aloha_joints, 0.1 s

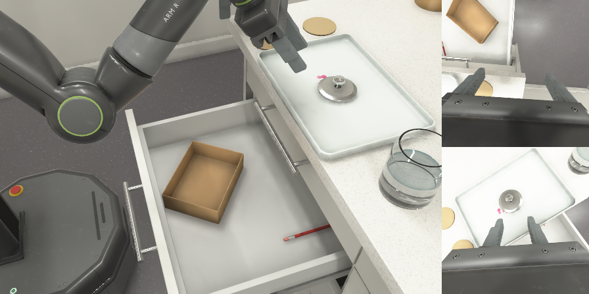R joints 35 22 97 7 -99 -147, 653 -342 375, 54 -20 -82, -45 -89 -7, 44. L joints 62 -22 55 -5 -113 30, 594 -81 353, 0 0 -100, 0 100 0, 110. Torso joints 745. Camera 380 -830 761, 18 65 -74, 95 -30 -3
[1.076, -0.389, 0.953, -0.084, -1.975, 0.524, 1.00, 0.618, 0.376, 1.694, 0.130, -1.736, -2.565, 0.40, 0.745]

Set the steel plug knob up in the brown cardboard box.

[1.075, -0.390, 0.955, -0.085, -1.977, 0.524, 1.00, 0.680, 0.353, 1.572, 0.084, -1.678, -2.661, 0.40, 0.745]
